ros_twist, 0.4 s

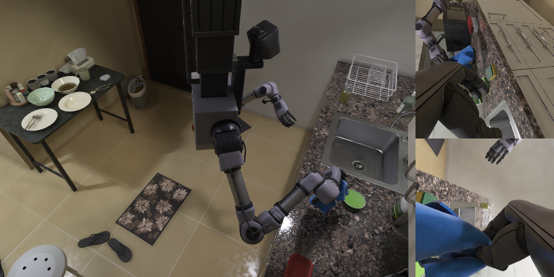R 543 -290 402, 80 7 -59, -3 100 8, 0, tips 17 40 123, 21 56 127, 5 52 128, -11 47 121, -28 48 110. L 477 191 332, 73 -19 -66, 26 97 0, 60, tips 15 -9 124, 24 -84 125, 5 -84 125, -14 -85 122, -36 -85 110. Base. Camera -101 -903 1392, 6 68 -73, 100 -9 0

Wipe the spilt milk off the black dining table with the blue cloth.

right_twist: {linear: {x: 0.001, y: 0.000, z: 0.000}, angular: {x: 0.00, y: 0.00, z: 0.00}}
right_gripper: {position: 0.000}
right_thumb: {thumb_x: 0.000, thumb_y: 0.000, thumb_z: 0.000}
right_index: {index_x: 0.000, index_y: 0.000, index_z: 0.000}
right_middle: {middle_x: 0.000, middle_y: 0.000, middle_z: 0.000}
right_ring: {ring_x: 0.000, ring_y: 0.000, ring_z: 0.000}
right_little: {little_x: 0.000, little_y: 0.000, little_z: 0.000}
left_twist: {linear: {x: 0.000, y: 0.000, z: 0.000}, angular: {x: 0.00, y: 0.00, z: 0.00}}
left_gripper: {position: 0.061}
left_thumb: {thumb_x: 0.000, thumb_y: 0.000, thumb_z: 0.000}
left_index: {index_x: 0.000, index_y: 0.000, index_z: 0.000}
left_middle: {middle_x: 0.000, middle_y: 0.000, middle_z: 0.000}
left_ring: {ring_x: 0.000, ring_y: 0.000, ring_z: 0.000}
left_little: {little_x: 0.000, little_y: 0.000, little_z: 0.000}
cmd_vel: {linear: {x: 0.020, y: 0.032}, angular: {z: 0.068}}
